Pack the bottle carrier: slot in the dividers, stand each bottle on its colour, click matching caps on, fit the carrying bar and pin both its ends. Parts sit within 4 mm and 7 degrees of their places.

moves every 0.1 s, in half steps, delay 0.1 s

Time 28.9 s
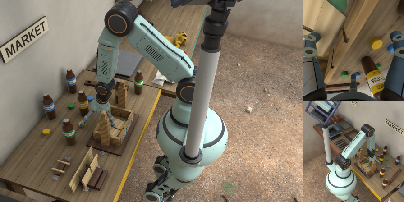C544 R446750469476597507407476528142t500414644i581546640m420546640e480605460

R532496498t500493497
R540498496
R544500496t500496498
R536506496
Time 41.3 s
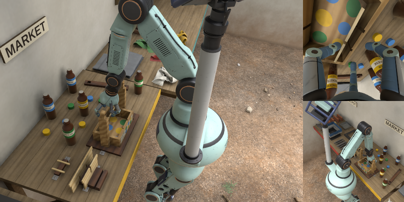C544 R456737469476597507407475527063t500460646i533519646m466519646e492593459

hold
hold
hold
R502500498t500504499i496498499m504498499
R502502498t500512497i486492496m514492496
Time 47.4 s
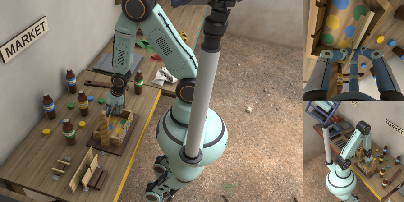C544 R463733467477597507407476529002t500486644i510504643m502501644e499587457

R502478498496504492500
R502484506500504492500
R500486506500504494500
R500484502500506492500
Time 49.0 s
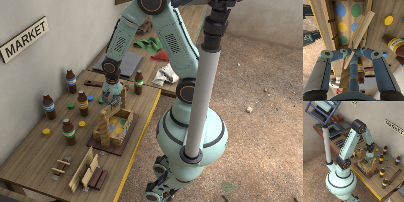C544 R467720468498600505433495574002t500486644i510504643m502501644e507581454

R510500500498536498500
R510500500500536498500
R508502500500536500500
R508502498500536500500
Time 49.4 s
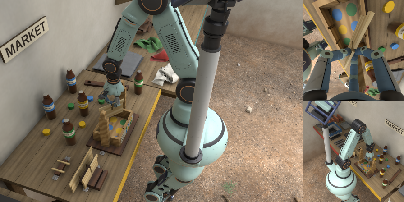C544 R469720468500600504459496591002t500486644i510504643m502501644e507581454

R508502498500536500500
R508502500502536500500
R510502500502536500500
R508502498500536498500
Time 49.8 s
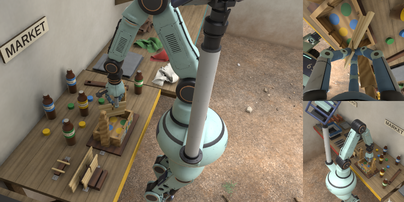C544 R471721468501600505486496599002t500486644i510504643m502501644e508581454

R508504500500538498500
R508504500502538500500
R510502500502536500500
R510502498500534500500
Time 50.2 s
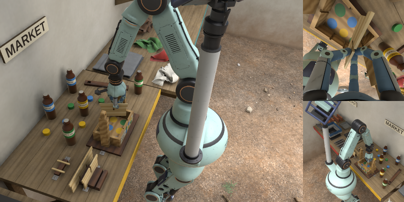C544 R473722467503600505515495599002t500486644i510504643m502501644e507581454

R508502500500534500500
R506502500502530500500
R506502500502522498500
R504502498500512498500
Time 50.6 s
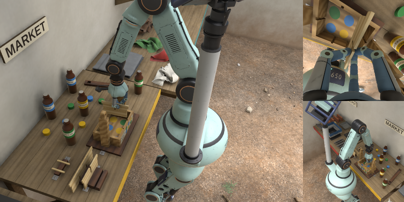C544 R475722467504600504538494592002t500486644i510504643m502501644e507581454

R500500500500504500500
hold
hold
R500502500
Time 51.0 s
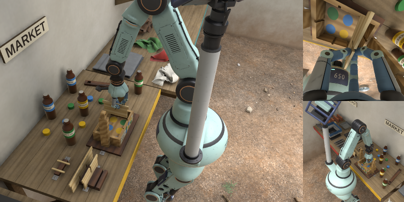C544 R475722467505600504541494591002t500486644i510504643m502501644e507581454

R504510498500502500500
R506518496
R504520496
R502522498
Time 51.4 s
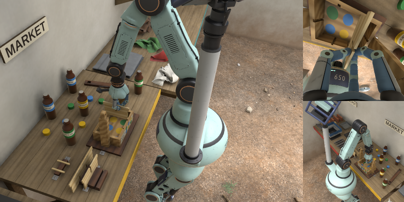C544 R476726467505600504542494591002t500486644i510504643m502501644e504583455

R500530500500500502500
R500540500
R500548500
R500552500
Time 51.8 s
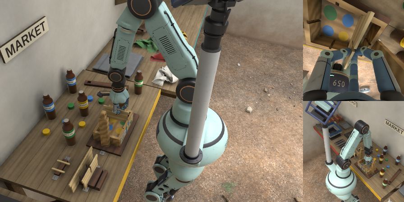C544 R476734467504600504542494591002t500486644i510504643m502501644e497589457

R498546500500500502500
R498534500500500504500
R500518500
hold
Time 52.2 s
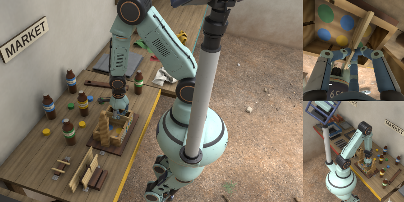C544 R475742467503600504542495591002t500486644i510504643m502501644e490594459

Ri465482467
hold
Rt500529480i466482468m533479459
Rt500522487i473487479m524484474
R500498500t500507497i491497495m501497494
Rt500495502i506505503m483508502
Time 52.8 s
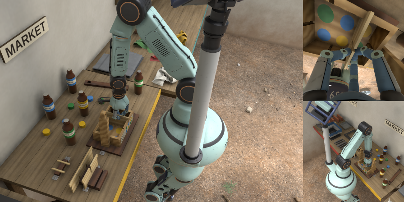C544 R475742467503600504542495591002t500486644i510504643m502501644e490594459

R500496500t500493503i508506504m481509503
R500478500t500493503i507505503m484507503
R498456500502498500500t500494502i506504502m488505502
R488442496500488500500t500497500m495503500
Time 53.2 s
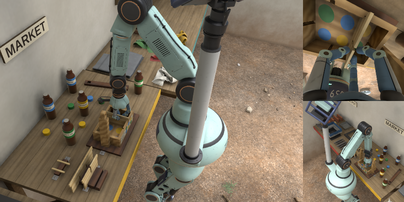C544 R475738467503600504542495591023t500479647i517510647m484509646e495590458

R474440490498476500500
R456440484498470498500t500500499
R438442477498466498500
R428448471498464498500
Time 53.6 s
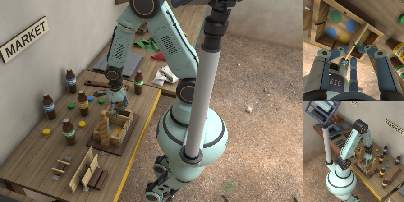C544 R470726465502600504528495596029t500477647i519511647m481511646e502584454

R428454465498462500500
R434462459498462500500
R443470451498464500500
R451480441498464500500
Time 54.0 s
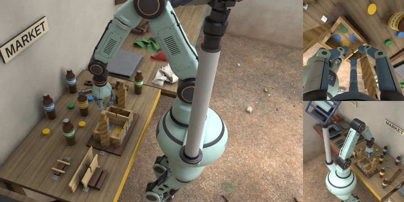C544 R455716457502600504499496600029t500477646i519511647m481512646e503583449

R461488436498464500500
R471496428498464500500
R477502420498464500500
R483506418496464500500
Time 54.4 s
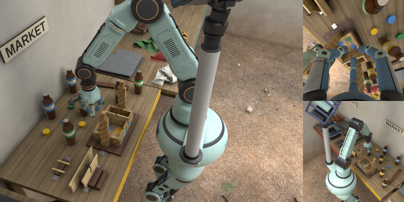C544 R445713441501600503468497595029t500477646i519511647m481512646e500584440

R489510418496462500500
R497516420498462500500
R501518420498464500500
R505520420498464500500
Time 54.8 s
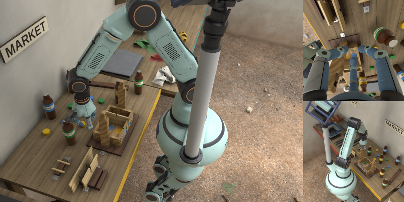C544 R443715422501600502443498582029t500477646i519511647m481512646e497587432

R509522422496464500500
R513524424496464500500
R515528424498464500500
R515530426498464500500
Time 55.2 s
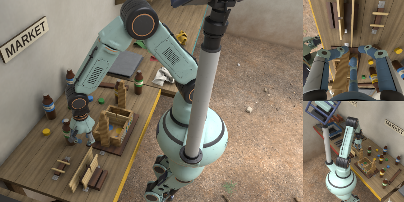C544 R445720405501600501422500563029t500477646i519511647m481512646e494591423

R515532430498464500500
R515538438498464500500
R513540448498466500500
R508538464498474500500
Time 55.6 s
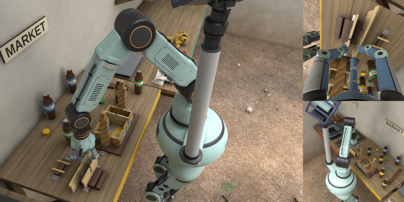C544 R448728390500600501408500539029t500477646i519511647m481512646e491596414

R504534480498482500500
R502520494498490500500
hold
R500500500
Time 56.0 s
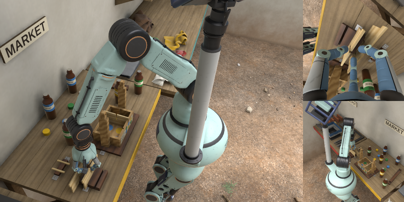C544 R449734386500600500404500528029t500477646i519511647m481512646e489599412

hold
R500504500
R502518500500502500500
R502534500t500504500i495497499m503498500
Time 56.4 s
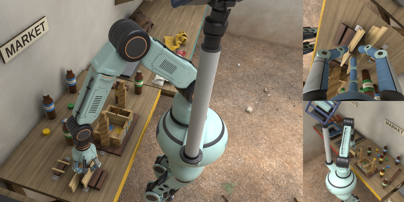C544 R449736386500600500404500529029t500477646i519511647m481512646e488600411

R502538500
R500532500t500504500
R500520500t500504500i496498500m503498500
Rt500504500i496498500m503498500
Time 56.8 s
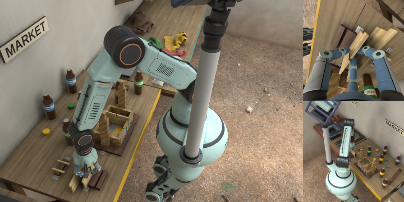C544 R449742386500600500404500529020t500482646i514508646m484510646e485605409

Rt500504500i496498500m503498500
Rt500504500i496497500m504498500
Rt500504500i496497500m504498500
Rt500504500i496497500m504498500
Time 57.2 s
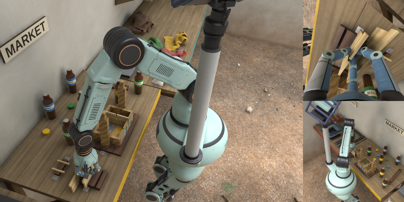C544 R449743386500600500404500529011t500486647i510506647m488507646e485605409

Rt500499500i501500500m504498500
R500496500i501500499m504497500
R500484500m504497500
R502468502500498502500m504497500
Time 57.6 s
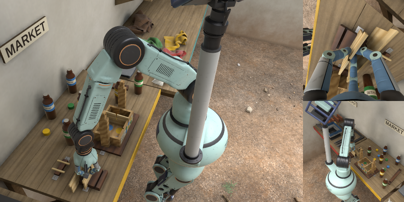C544 R449741386500600500404500529009t500485647i510506646m491505647e486604410

R514452508500490502500t500501499i499499499m501499499
R530442518500480500500t500515492i483490489m516490488
R550438531498470498500t500528483i469482474m530482472
R566436543498466498500t500535474i463478461m536478459
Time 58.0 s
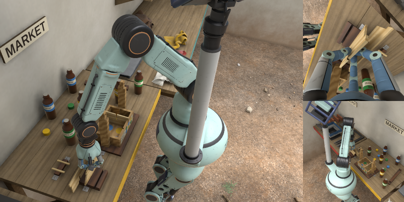C544 R455729390499600499401500515002t500488645i506504644m495504645e494593415

R571438551500464500500t500533476
R571440557500464500500i466479463
R563440563500464498500
R555442571500464498500
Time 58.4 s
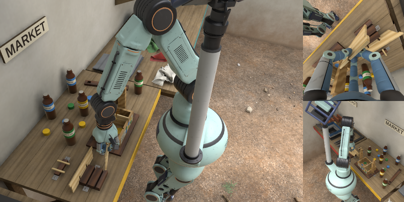C544 R471716402499600498401499488000t500489645i505505644m495504644e511580426

R547446577500462500500
R539450580502462500500
R523460580502462500500
R509474576500464498500
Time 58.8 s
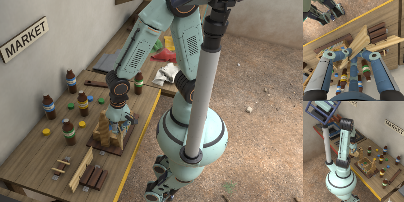C544 R479705419499600498408498460000t500489645i505505644m495504644e527572438

R497486574500464498500
R487496570502462500500
R477506568502462500500
R471514564502464500500
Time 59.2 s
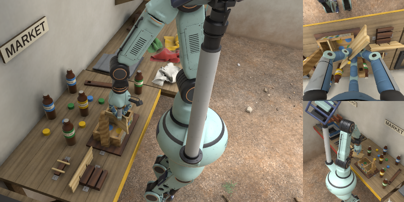C544 R478703433500600497421498439000t500489645i505505644m495504644e530571441

R469522558500462502500
R471530552500462502500
R478538544502464502500
R482544534502464502500
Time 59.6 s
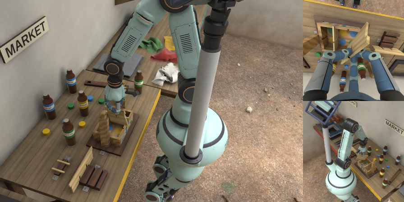C544 R472710446500600497444497417000t500489645i504505643m495504644e519575445

R488550524500464500500
R492554516500466500500
R494546510500472502500
R498534504500480502500
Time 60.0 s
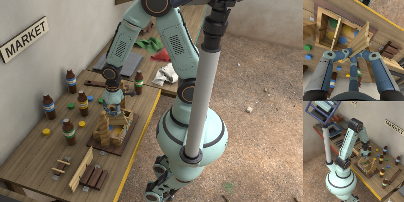C544 R470720450500600497465497406000t500489645i504505643m495504644e509579447

R500518500
hold
hold
R496482504
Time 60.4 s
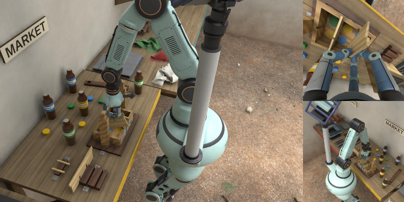C544 R469723450500600497471497404000t500489645i504505643m495504644e505582448

R490468508
R482466512
R474472518
R466480522
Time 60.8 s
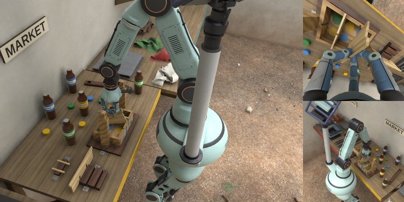C544 R466717453500600497471497404000t500489645i504505643m495504644e509579449

R464488522
R468498516
R476506510
R486512506
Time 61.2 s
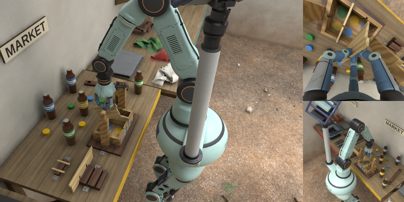C544 R459716456500600497471497404000t500489645i504505643m495504644e506581450

R494514502
R500512500
R504510498
R510506498i467479464
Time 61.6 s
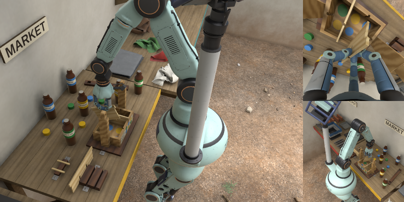C544 R459718456500600497471497404000t500489645i504505643m495504644e504582451

R514508496
R516510496
R518510494
R518512494
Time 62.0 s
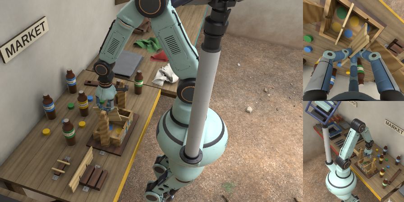C544 R462719456499600497471497404000t500489645i504505643m495504644e505582450

R518512494
R516512496
R516512496
R518514496
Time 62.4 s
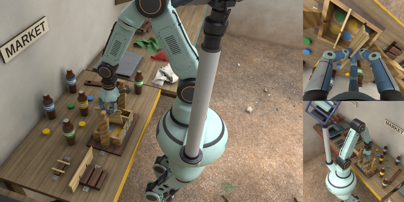C544 R465721455499600497471497404000t500489645i504504643m495504645e505582450

R516514494
R516514494500500498500
R516514496
hold
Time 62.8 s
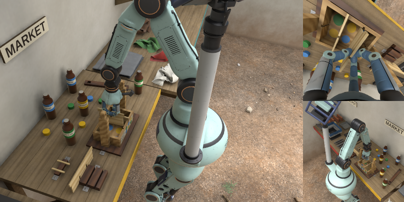C544 R468724454499600497471497404000t500489645i504504643m495504644e504582450

R504502498
R500492496502500498500
R500484492504498498500
R500486486504496498500
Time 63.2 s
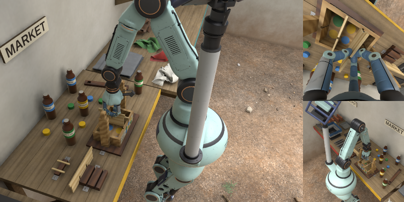C544 R469722453500600499471499404000t500489645i504504643m495504645e505581449

R500492482506496498500
R498496488
hold
R500500500
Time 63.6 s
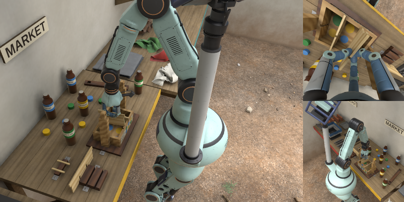C544 R469721450500600501473502404000t500489645i504504643m495504645e506581447

hold
hold
R502500498500500502500
R502500498500500506500
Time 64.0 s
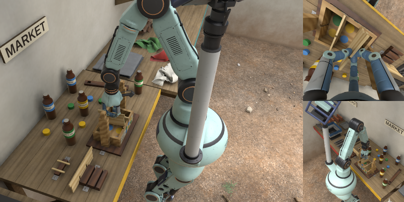C544 R469721450500600501473501404000t500489645i504504643m495504645e506581447

R502500500500500508500
R500500500500500508500
R500502500500500508500
R502502498500500508500
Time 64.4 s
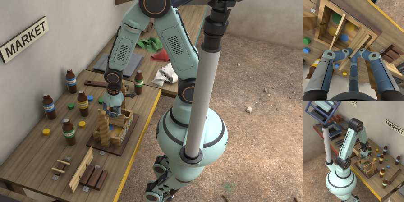C544 R469722450495600501473500404000t500489645i504504643m495504645e507580447

R502502498500500508500
R502506500500500506500
R500512500500500504500
R500516500500500504500
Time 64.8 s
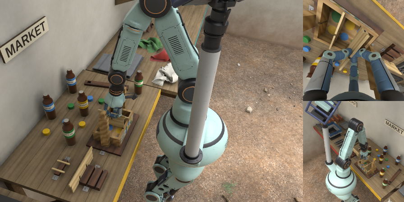C544 R469723450489599501473498404000t500489645i504504643m495504645e507580447

R500520500
R502522500
R500528500498500500500
R500536502496500500500
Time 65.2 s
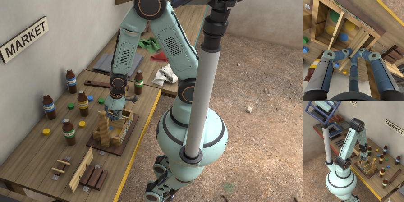C544 R469728450488599501473498404000t500489645i504504643m495504645e502583448

R500536504498500502500
R500530500
R500528498
R500528498
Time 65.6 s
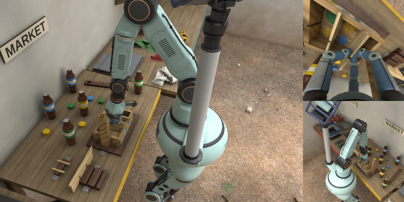C544 R469736450487599500473497404000t500489645i504504643m495504645e494589449

R500530500500500502500
R498526502500500504500
R500514502
hold
